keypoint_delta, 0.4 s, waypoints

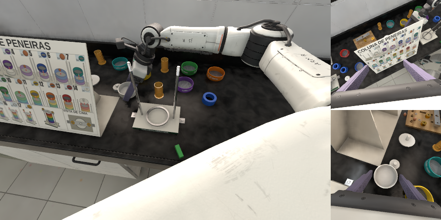R -166 415 413, -50 87 -2, -4 0 100, 98. L -527 104 244, 19 91 37, 89 0 -45, 128. Base. Head -24 54. Camera 1339, 0 81 58, 100 0 0

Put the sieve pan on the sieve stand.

R500500500500500508500500492 L500500500 B500500500
